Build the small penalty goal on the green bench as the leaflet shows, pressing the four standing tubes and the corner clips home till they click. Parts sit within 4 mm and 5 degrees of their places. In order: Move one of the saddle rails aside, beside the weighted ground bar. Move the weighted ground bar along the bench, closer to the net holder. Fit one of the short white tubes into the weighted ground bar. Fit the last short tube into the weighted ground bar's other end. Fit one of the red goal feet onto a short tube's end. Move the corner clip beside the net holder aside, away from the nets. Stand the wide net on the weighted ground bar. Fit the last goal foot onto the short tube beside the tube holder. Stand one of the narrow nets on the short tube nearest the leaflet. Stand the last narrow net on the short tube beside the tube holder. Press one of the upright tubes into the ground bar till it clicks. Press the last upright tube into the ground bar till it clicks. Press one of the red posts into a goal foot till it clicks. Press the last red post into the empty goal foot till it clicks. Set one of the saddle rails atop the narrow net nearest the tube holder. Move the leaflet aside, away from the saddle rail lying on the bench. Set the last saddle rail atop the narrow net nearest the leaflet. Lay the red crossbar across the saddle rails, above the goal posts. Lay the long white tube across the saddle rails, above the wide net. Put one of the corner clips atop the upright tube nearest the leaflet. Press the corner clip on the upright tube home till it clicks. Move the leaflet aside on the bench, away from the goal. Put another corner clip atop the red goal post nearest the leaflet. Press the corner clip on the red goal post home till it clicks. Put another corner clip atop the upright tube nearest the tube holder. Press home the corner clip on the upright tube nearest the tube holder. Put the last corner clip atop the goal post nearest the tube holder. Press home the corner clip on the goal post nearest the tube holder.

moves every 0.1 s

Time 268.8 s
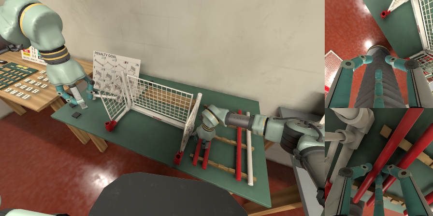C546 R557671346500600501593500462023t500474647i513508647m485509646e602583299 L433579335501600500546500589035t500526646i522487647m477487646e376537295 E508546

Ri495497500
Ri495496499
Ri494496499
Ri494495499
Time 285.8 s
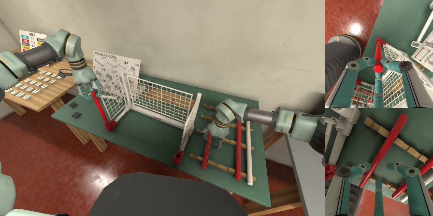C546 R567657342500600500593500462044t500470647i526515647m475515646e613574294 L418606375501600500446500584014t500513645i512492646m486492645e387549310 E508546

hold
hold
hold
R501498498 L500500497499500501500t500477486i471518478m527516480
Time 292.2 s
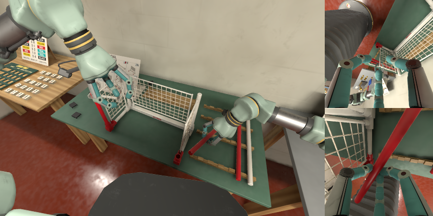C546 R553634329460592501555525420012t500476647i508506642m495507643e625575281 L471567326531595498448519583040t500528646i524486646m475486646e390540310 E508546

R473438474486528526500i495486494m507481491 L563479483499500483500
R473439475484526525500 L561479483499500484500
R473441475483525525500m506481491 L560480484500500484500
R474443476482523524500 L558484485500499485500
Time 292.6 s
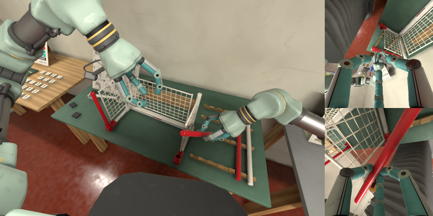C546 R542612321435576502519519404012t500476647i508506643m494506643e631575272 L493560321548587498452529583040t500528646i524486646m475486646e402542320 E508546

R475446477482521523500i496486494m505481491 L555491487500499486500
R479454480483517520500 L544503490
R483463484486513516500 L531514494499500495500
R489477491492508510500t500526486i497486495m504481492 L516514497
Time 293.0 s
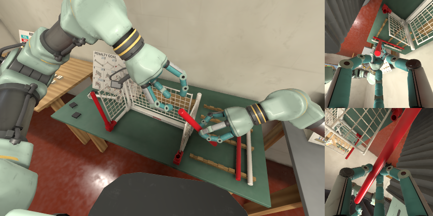C546 R535597315420560504496502400012t500476647i508506643m494506643e633577267 L509561318557582497455534583040t500528646i524486646m475486646e414546326 E508546

L506508498
hold
Ri498485495m504482492
hold
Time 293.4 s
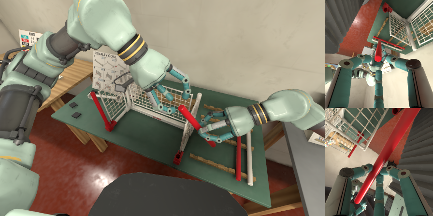C546 R534595314418558505494500400012t500476647i508506643m494506643e634577266 L510562317557582497455534582040t500528646i524486646m475486646e415548326 E508546

hold
hold
R499499498 L498499500
R498499498
hold
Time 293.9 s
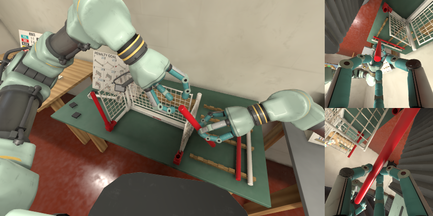C546 R534595314418558505494500400012t500476647i508505643m494506643e633578266 L509562318557582497455534583040t500528646i524486646m475486646e415548326 E508546

L498499499
hold
R499499499
hold
L502502497501500500500
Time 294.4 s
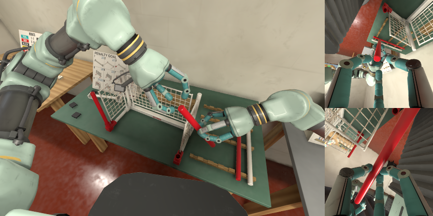C546 R534595314418558505494500400012t500476647i508505643m494506643e633578266 L509563318557582497455534583040t500528646i524486646m475486646e415548326 E508546

L506506495503499501500
L510511494503498501500
L512514495503498501500
L512515497
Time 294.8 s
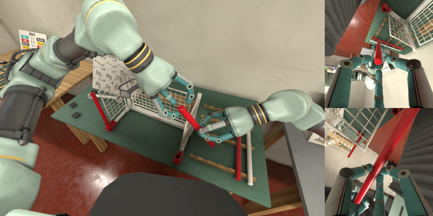C546 R534595314418558505494500400012t500476647i508505643m494506643e633578266 L513567317556583501453531583040t500528646i524486646m475486646e418549327 E508546

L511516498
L508512498
L504507499
hold
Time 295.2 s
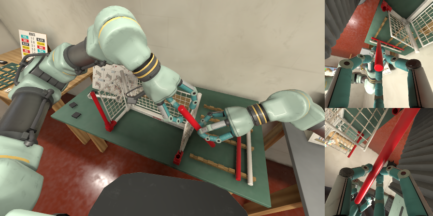C546 R534596314418558505494500400012t500476647i508505643m494506643e633578266 L516571316556583501453531583040t500528646i524486646m475486646e420552328 E508546

hold
hold
Lt500496500i496502500m504502500
hold
Rt500527485m503483493 Lt500496500m504502500
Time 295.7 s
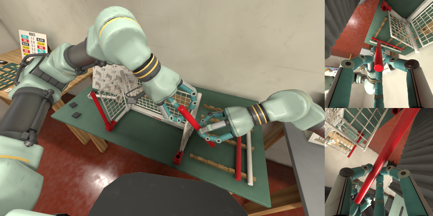C546 R534595314418558505494500400012t500476647i508505643m494506643e633578266 L516571317556583501453531583034t500525646i521488646m478487646e420552328 E508546

Lt500496500i496502500m504502500
Lt500496500i496502500m504502500
Lt500496500i496502500m504502500
Lt500496500i496502500m504503500
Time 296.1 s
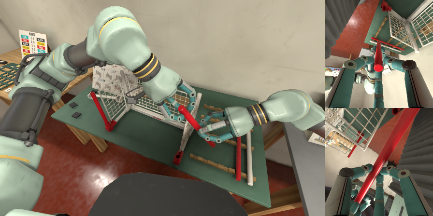C546 R534595314418558505494500400012t500476646i508506643m494506643e633578266 L516571317556583501453531583025t500521646i518490646m482489647e420552328 E508546

Lt500496500i496502500m504503500
Lt500496500i496502500m504503500
Lt500496500i496503500m504502500
Lt500496498i495503497m506503497
Lt500486493i482511489m518510489
Lt500477486i471517478m529517478
Lt500475484i469518474m531518474
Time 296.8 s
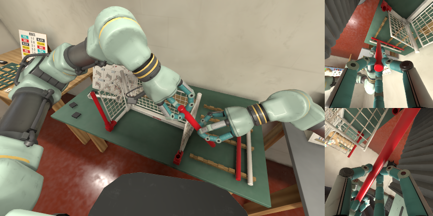C546 R534595314418558505494500400012t500476646i508506643m494506643e633578266 L516571317556583501453531583014t500515646i513492646m487493646e420552328 E508546

Li469518475m530517475
Lm530517476
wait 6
Rt500514494i498495498m503493497
Rt500501500i499500500m501500500
Rt500499500i501501500m499501500
Rt500497500i503501500m497501500
Rt500497499i504501500m496501500 L499498498
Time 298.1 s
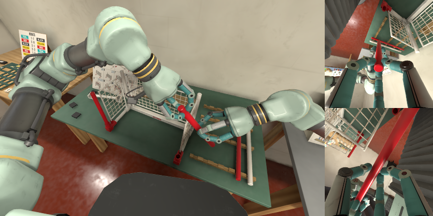C546 R534595314418558505494500400018t500472647i509507643m493508643e633578266 L516571317556583501453531583014t500515645i513492646m487493646e420552328 E508546

Rt500493499i512505501m487506501
Rt500493500i513506503m484507503
Rt500497500i512506503m486506502
Rt500502500m491503501
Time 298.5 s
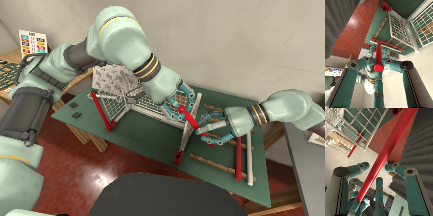C546 R534595314418558505494500400041t500466646i523513646m478514646e633578266 L516571316556583501453531583014t500515645i513492646m487493646e421551329 E508546

Rt500504500i504502501m495501501
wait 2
Ri501501500
hold
R505495498
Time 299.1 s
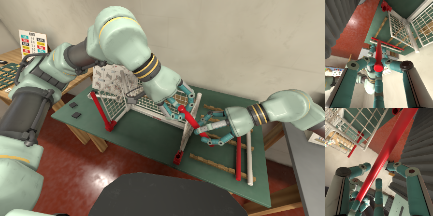C546 R534595314418558505494500400043t500470646i525515646m474515647e633578266 L516571316556583501453531583014t500515645i513492646m487493646e421551328 E508546

R515487498
R530480498498501497500
R545475497495504491500
R557474496491507481500
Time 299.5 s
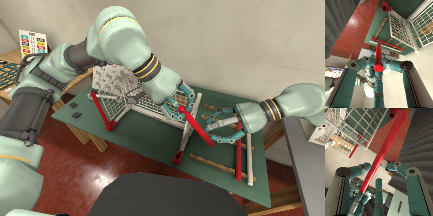C546 R543590314421561505493498400044t500470646i526515646m474515647e637572262 L516571316556583501453531583014t500515645i513492646m487493646e421551328 E508546

R565477496488512471500
R568480498486515465500 L499502500500500503500
R570482498486518461500 L501508503500500510500
R569483498487520461500 L505517506500501519500
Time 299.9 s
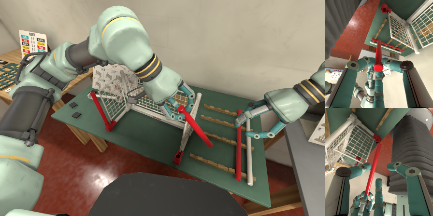C546 R568584313449586504474490404044t500470646i526515646m474515647e640556260 L516572317553585501452529583014t500515645i513492646m487493646e422550329 E508546

R567484498490520461500 L510527508500501529500
R560486498492518465500 L513534509500501535500
R550488498494515471500 L514538510500501537500
R534491498496511480500 L510538508500501531500
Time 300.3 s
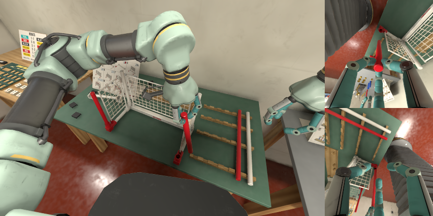C546 R591580312489599501450495414044t500470646i526515646m474515647e639544260 L519584320517599500446510583014t500515645i513492646m487493646e441539331 E508546

R517495499498506488500 L505536505501500519500
L500528501501500508500
R498498500
hold
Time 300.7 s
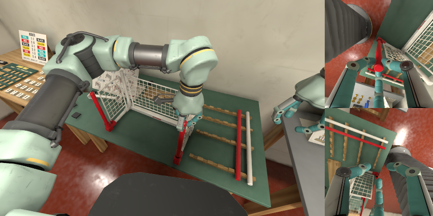C546 R595579312499600499445499416044t500470646i526515646m474515647e638540261 L520595322500600500445500584014t500515645i513492646m487493646e450539331 E508546

hold
hold
L500499499
L499499499
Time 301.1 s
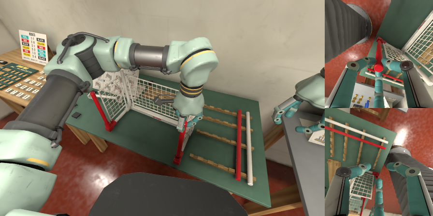C546 R596579313500600499445499416044t500470646i526515646m474515647e638540261 L520595322500600500445500584014t500515645i513492646m487493646e450539332 E508546

hold
hold
L498499499
hold
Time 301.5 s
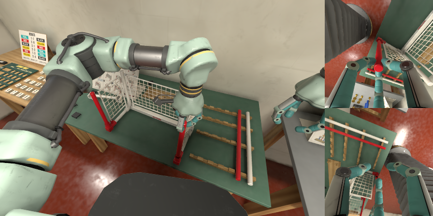C546 R596579313500600499445499416044t500470646i526515646m474515647e639540261 L520595322500600500445500584014t500515645i513492646m487493646e450539332 E508546

hold
L500503501
L500506502499500500500
L500506501
Lt500477486i470519475
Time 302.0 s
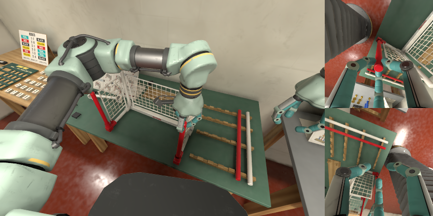C546 R596579313500600499445499416044t500470646i526515646m474515647e638540261 L520597322500600499445501584014t500515645i513492646m487493646e450541332 E508546

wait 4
L499498499
hold
hold
L499499499
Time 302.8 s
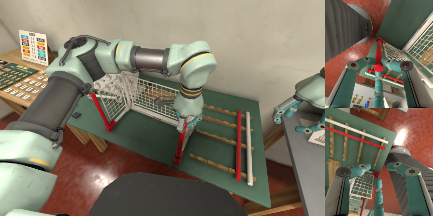C546 R596579313500600499445499416044t500470646i526515646m474515647e638540261 L520597322500600499445501584014t500515645i513492646m487493646e451541332 E508546

L499502499
L499504499
L498506498
L498506498
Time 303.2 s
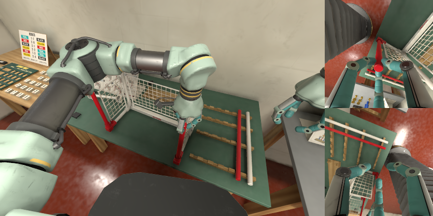C546 R596579313500600499445499416044t500470646i526515646m474515647e638540261 L520599322500600499445501584014t500515645i513492646m487493646e451542332 E508546

L498506499
L499505499
L499505499
L499506499
